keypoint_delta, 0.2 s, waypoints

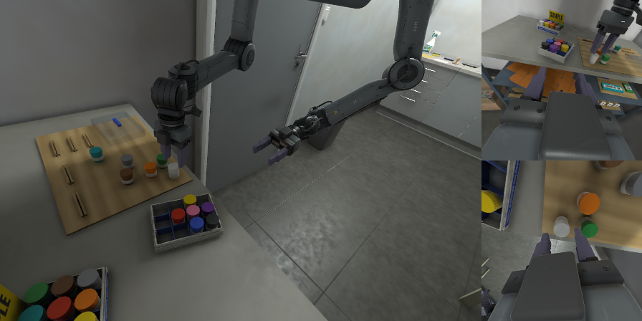R -140 454 526, 0 100 0, -89 1 46, 48. L 135 424 559, -74 21 -64, -66 0 75, 60. Base. Camera 527, 9 63 77, 99 -14 0

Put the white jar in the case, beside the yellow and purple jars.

R501500500499501501498500500 L500499500500502500500502501 B500500500
